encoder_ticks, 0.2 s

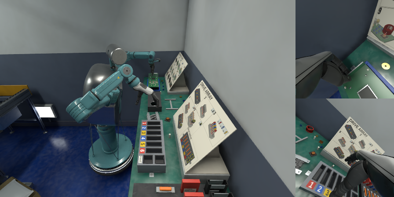R joints 84 119 -22 134 106 -88 47, 339 -419 241, 0 0 -100, 94 -35 0, 96, tips 15 -12 123, 21 106 124, 4 106 125. L joints 129 66 -107 94 82 -99 105, 540 439 73, -9 -32 -94, -14 -93 33, 0, tips 14 -35 124, 21 -48 124, 5 -49 123. Torso joints 136. Base. Camera 237 -1116 701, 13 85 -52, 99 -17 -3
3008,3400,1800,3575,3251,1045,2578,96,15,-12,123,21,106,124,4,106,125,3517,2804,831,3121,2983,919,3246,0,14,-35,124,21,-48,124,5,-49,123,136,0,0,2048

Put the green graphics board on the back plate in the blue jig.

3009,3400,1800,3575,3251,1046,2578,96,15,-12,123,21,106,124,4,106,125,3501,2807,828,3125,2977,935,3251,0,18,-59,114,19,-29,113,5,-43,120,136,0,0,2048
